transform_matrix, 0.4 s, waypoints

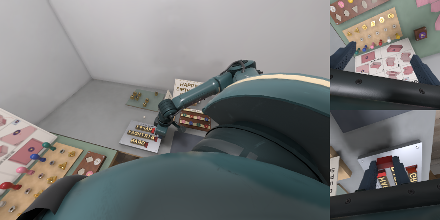R 318 -227 70, 12 7 -99, -53 85 0, 31. L 433 392 400, 0 0 -100, 0 100 0, 110. Base. Head -41 49. Camera 88 -51 593, 49 -43 -76, -66 -75 0
right matrix: -0.841 -0.528 0.121 0.318 -0.523 0.849 0.073 -0.227 -0.141 -0.002 -0.990 0.070; gripper: 0.031
left matrix: -1.000 -0.001 0.000 0.433 -0.001 1.000 0.001 0.392 0.000 0.001 -1.000 0.400; gripper: 0.110
base: 0.000 0.000 0.000
head: -0.716 0.856

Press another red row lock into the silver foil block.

right matrix: -0.817 -0.564 0.117 0.330 -0.559 0.825 0.078 -0.201 -0.141 -0.002 -0.990 0.060; gripper: 0.000
left matrix: -1.000 -0.001 0.000 0.433 -0.001 1.000 0.000 0.392 0.000 0.000 -1.000 0.400
